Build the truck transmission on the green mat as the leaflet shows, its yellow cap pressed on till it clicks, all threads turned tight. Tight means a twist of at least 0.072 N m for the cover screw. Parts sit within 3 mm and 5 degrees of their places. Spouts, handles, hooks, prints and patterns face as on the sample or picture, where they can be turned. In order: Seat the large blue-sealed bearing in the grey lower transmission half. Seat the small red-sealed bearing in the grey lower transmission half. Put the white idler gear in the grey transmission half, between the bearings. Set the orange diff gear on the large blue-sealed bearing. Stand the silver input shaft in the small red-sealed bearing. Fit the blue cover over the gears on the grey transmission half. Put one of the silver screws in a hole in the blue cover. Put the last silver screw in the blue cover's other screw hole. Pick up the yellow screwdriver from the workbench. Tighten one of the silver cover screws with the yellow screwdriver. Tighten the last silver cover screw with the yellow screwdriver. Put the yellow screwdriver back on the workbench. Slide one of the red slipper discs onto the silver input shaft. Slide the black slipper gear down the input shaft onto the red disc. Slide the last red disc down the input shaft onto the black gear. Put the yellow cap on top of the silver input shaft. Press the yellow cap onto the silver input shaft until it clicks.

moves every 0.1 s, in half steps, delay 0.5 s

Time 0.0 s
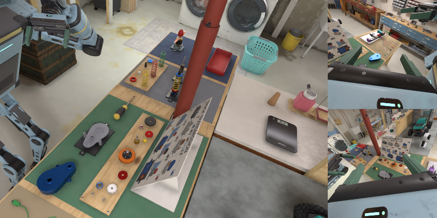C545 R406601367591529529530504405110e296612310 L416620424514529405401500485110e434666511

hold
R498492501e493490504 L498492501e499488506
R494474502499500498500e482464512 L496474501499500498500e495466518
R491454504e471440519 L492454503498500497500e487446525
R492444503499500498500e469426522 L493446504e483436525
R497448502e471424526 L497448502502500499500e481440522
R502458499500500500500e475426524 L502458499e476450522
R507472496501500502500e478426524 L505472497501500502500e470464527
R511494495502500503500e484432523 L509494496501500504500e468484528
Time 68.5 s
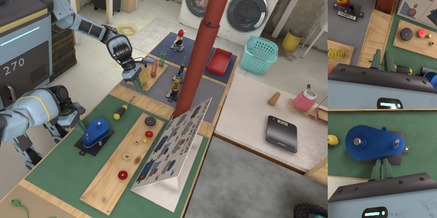C545 R444713403540591493485499401008e401636337 L502698468547586482465500406012e450672547

R500482500
R500480500
hold
hold
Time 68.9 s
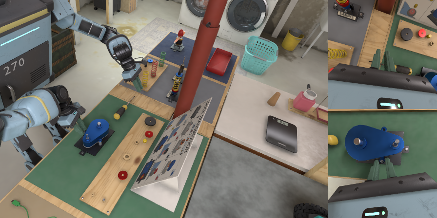C545 R444713403540591493485499401019e401636337 L502698468547586482465500406012e450672547

hold
R502486499
R504470492500502500505
R514458473501506502500e485464482
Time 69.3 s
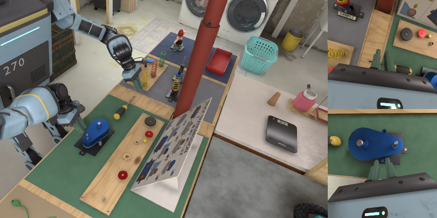C545 R444710403540591494485499401019e401634337 L502697468547586482465500406012e450672547

R524456451501508502500e474460472
R535466429500512500500e466470466
R541484414501516502500e463484465
R545496410501516502500e464494470
R545500410500516500500e470498476
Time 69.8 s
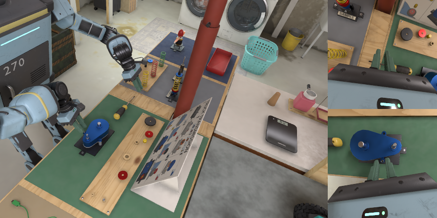C545 R445706402540591493484499401024e400630335 L502698468547586482465500406012e450672547

R545504410500516500500e475500482
R545506410500516500500e480502485
R545502410500516500500
R542504410500516500500
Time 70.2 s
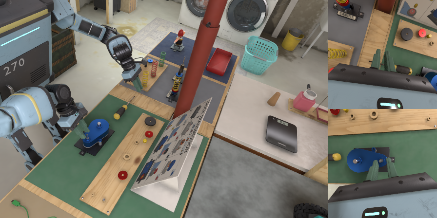C545 R453700385538592490474500403024e392626328 L502698468547586482465500406012e450672547

R545502410499516498500
R545504410499516498500
R545504410500516500500
R543510415500516500500
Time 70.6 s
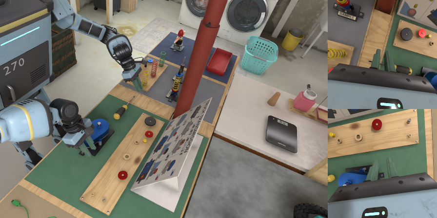C545 R462701368537592486464500407024e388626325 L502697468547586482465500406012e450671547

R536528428499514498500e517514512
R529544447499510498500
R515546472499506498500
R505534491
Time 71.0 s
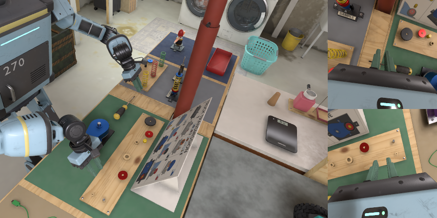C545 R471702348535592481453500412024e387628324 L502698468547586482465500406012e450672547

R500518497
hold
R501500502
hold
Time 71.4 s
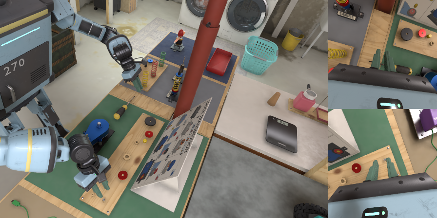C545 R480710331533592477444500417024e391633327 L502698468547587482465500406012e450672547

R498502501
R498512501
R498524501
R498530501
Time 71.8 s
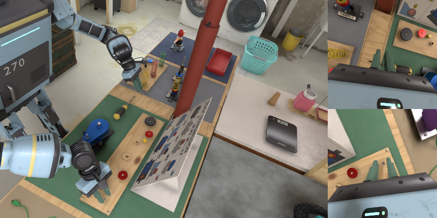C545 R480713330533591477443500418024e391634327 L502697468547586482465500406012e450672547

R500528500500498500476
R501518502
hold
hold
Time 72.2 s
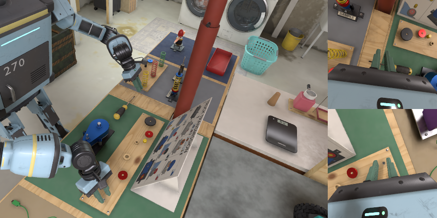C545 R480715331533591477443500418024e392636328 L502698468547586482465500406012e450672547

R500502500
hold
hold
R500488500
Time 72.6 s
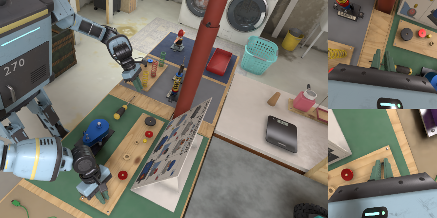C545 R480719331533591477444500417008e392638328 L502697468547586482465500406012e450672547

R498472504
R493458529502502499500
R485458557
R478468580500504500500
R477480594498504501500e516480513
R475486601498504501500e524482519
R475486601e526488522
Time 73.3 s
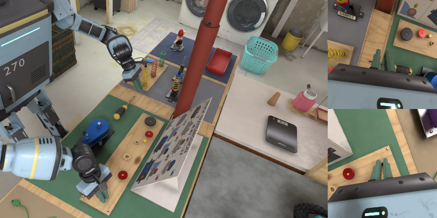C545 R479715332534591477444500417008e391635327 L502698468547586482465500406012e450672547

R475486601500502500500e529494525
R475484601500504500500e532494533
R475486601500504500500e536494537
R475488601500504500500e539496543
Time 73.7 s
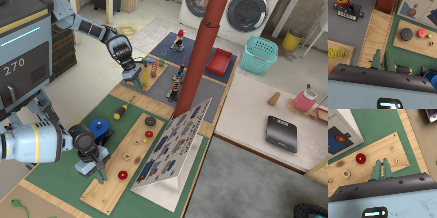C545 R475709350533591476442500419008e394631329 L502697468547586482465500406012e450672547

R476494596e538502546
R479498585501502502500e534504544
R488516554501502502500
R495528522
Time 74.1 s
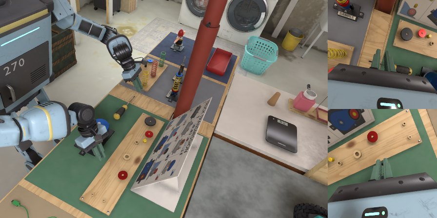C545 R469705373533591475440500420008e401629336 L502697468547586482465500406012e450671547

R498520504
R500508500
hold
hold
